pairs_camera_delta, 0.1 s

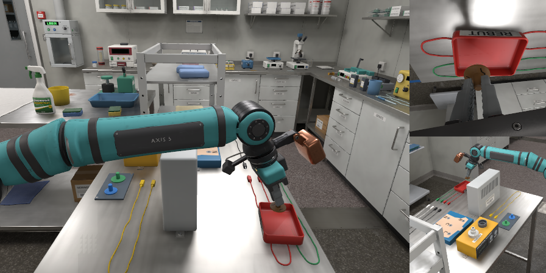R 182 155 694, 37 83 43, -21 -37 90, 12. Base. Camera 1398, 2 -93 -38

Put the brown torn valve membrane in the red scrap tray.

position x=+3 y=+4 z=+2 grip=-3 | base forward=+0 left=+0 turn_left=+0.0
